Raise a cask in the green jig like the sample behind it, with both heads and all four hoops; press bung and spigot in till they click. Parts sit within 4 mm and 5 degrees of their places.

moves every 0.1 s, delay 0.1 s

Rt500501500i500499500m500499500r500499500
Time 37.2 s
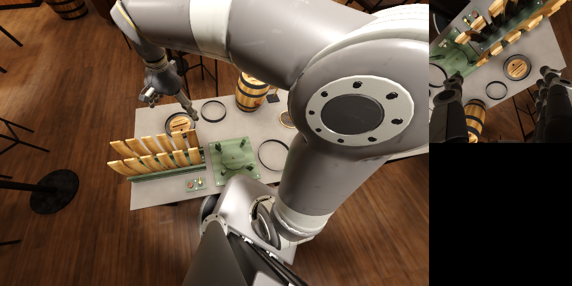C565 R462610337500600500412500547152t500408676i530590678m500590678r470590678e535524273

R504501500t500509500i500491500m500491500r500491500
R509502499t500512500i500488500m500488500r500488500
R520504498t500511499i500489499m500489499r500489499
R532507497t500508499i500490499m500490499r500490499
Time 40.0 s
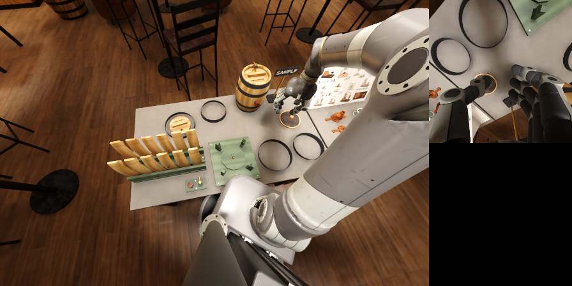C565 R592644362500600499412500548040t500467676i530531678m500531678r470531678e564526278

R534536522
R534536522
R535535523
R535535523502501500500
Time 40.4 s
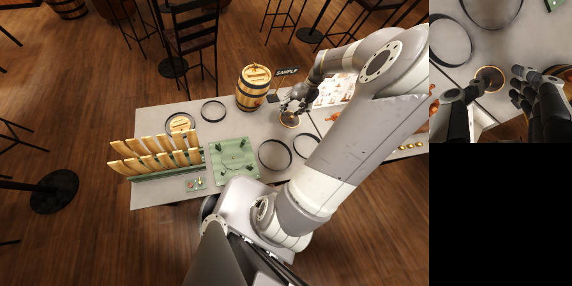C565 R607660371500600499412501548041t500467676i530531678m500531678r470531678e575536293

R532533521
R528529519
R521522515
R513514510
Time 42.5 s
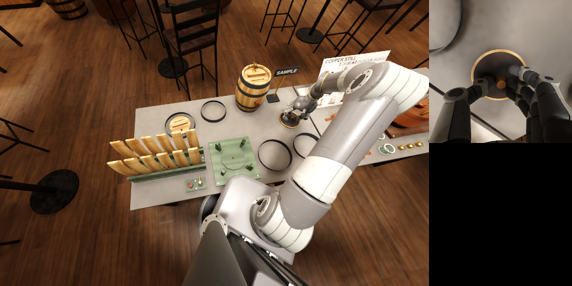C565 R624689381492600504413492549026t500474676i530524678m500524678r470524678e594561308

Rt500505500i500496500m500496500r500496500
Rt500505500i500496500m500496500r500496500
Rt500505500i500496500m500501500r500496500
Rt500499500i500496500m500501500r500496500
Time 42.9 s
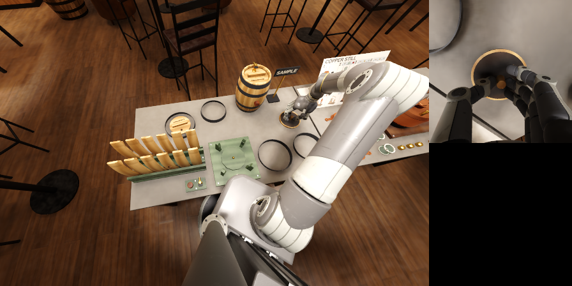C565 R625689381493600504413492549018t500479676i530519678m500520678r470519678e595561308

Rt500499500i500496500r500496500
Ri500496500r500496500
Ri500496500r500496500
Ri500496500r500496500
Ri500495500r500495500
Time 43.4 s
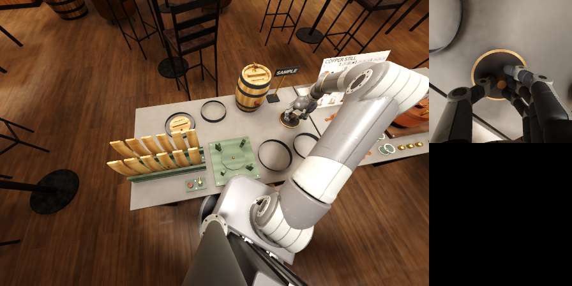C565 R625689381493600504413492549019t500479676i530514678m500522678r470514678e595561308

Ri500495500r500495500
Ri500495500r500495500
Rt500509497i500498499m500495499r500498499
R500499500t500517493i500494497m500491497r500494497
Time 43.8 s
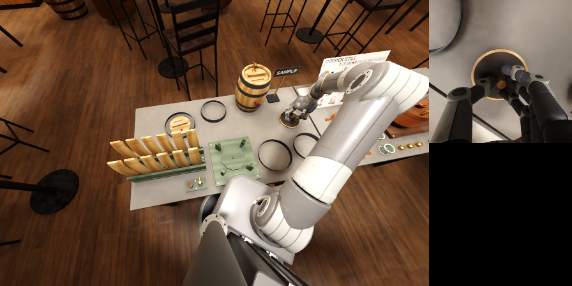C565 R625689381493600504413492549019t500479676i530508678m500522678r470508678e595561308

R500497500500500499500t500522491i500492496m500487496r500492496
R499491500499500498500
R497485498498500496500t500516493m500484495
R491479494498500496500i500497499m500480494r500497499e479482498
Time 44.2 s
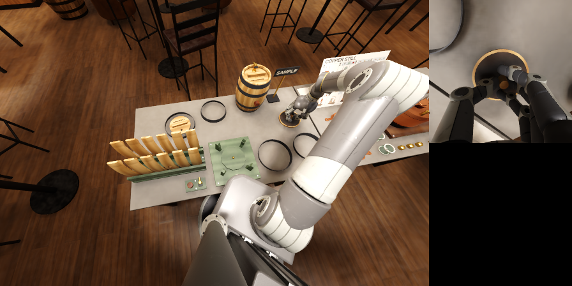C565 R624687381494600503413493549014t500487674i530501675m500524679r470501675e593560308

R482474489498500496500t500513494m500478492e475476493
R473470482498500497500
R465469476
R460468472
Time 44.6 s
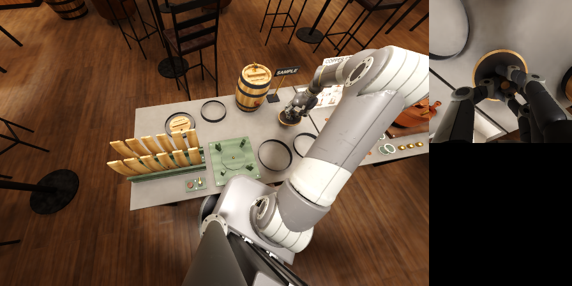C565 R617676376500600501413499549014t500488674i530498674m500525679r470498674e584549303

R457468470
R456470469
R455474469
R453480468
